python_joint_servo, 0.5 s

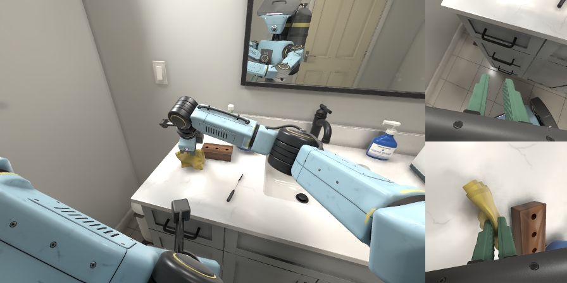R joints 71 28 -65 75 47 -93 -17, 616 -242 83, 34 -22 -92, 75 -53 40, 7. L joints 103 -6 -108 129 -122 89 -78, 284 -67 94, 58 -12 -81, -53 -81 -26, 22. Torso joints 286. Camera 100 -43 470, 74 -41 -53, -48 -88 0
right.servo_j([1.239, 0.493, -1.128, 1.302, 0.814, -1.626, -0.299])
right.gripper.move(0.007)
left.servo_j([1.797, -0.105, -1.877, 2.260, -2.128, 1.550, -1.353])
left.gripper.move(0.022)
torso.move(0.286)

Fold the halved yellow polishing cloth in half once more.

right.servo_j([1.127, 0.541, -1.219, 1.662, 0.664, -1.709, -0.021])
right.gripper.move(0.005)
left.servo_j([1.795, -0.106, -1.879, 2.259, -2.130, 1.550, -1.352])
torso.move(0.287)
